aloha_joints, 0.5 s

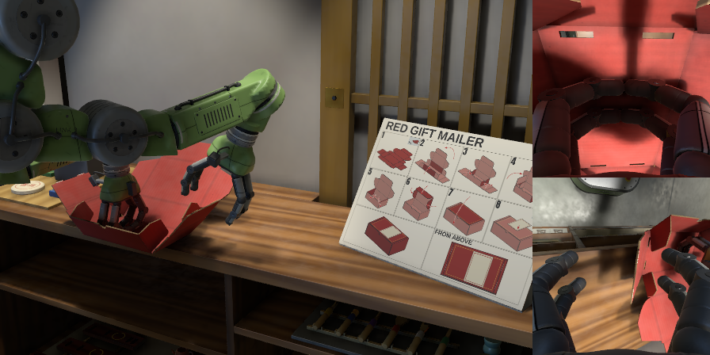R joints 23 -22 91 33 86 -151 -47, 441 -250 136, -7 43 -90, -6 90 43, 95, tips 18 -57 147, 18 54 147, -18 54 147, -18 -54 147. L joints -22 1 29 70 41 -120 -121, 487 34 -4, 4 -2 -100, 100 -6 5, 0, tips 18 10 126, 18 -5 125, -18 -6 126, -18 6 127. Torso joints 756. Base. Camera -553 -930 572, 83 46 -31, 48 -88 -2
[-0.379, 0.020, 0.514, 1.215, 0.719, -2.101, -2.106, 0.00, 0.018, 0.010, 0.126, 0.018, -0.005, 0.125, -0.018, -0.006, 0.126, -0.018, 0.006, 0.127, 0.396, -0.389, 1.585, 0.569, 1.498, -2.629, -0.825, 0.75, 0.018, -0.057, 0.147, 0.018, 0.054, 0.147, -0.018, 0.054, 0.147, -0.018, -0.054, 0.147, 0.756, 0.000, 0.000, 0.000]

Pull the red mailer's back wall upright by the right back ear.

[-0.380, 0.017, 0.507, 1.204, 0.703, -2.075, -2.120, 0.00, 0.018, -0.009, 0.117, 0.018, 0.020, 0.108, -0.018, 0.021, 0.107, -0.018, -0.021, 0.107, 0.240, -0.311, 1.584, 0.549, 1.406, -2.685, -0.594, 0.46, 0.018, -0.042, 0.144, 0.018, 0.030, 0.131, -0.018, 0.030, 0.131, -0.018, -0.030, 0.131, 0.753, 0.000, 0.000, 0.000]
